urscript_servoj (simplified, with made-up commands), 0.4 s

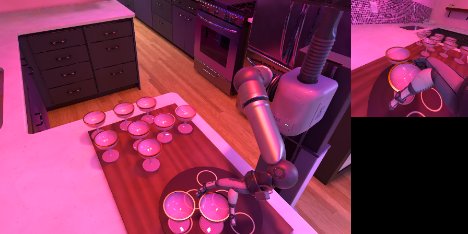R joints 121 -15 55 70 88 87 -8, 578 99 1021, 63 9 -77, 15 -99 0, 81, tips 13 -20 99, 18 99 98, 3 94 103, -10 95 100. Torso joints 750. Base. Camera 869 309 1623, -47 -62 -63, -80 60 0
servoj([2.1108, -0.2607, 0.9538, 1.2178, 1.5288, 1.5238, -0.1408])
rq_move(0)
set_thumb([0.013, -0.020, 0.099])
set_index([0.018, 0.099, 0.098])
set_middle([0.003, 0.094, 0.103])
set_ring([-0.010, 0.095, 0.100])
set_torso([0.750])
set_base([0.000, 0.000, 0.0000])

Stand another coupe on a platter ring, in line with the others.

servoj([2.2594, -0.1275, 1.0083, 1.4623, 1.5822, 1.5919, -0.0611])
set_thumb([0.013, -0.017, 0.100])
set_index([0.018, 0.095, 0.101])
set_middle([0.004, 0.094, 0.103])
set_ring([-0.010, 0.095, 0.099])
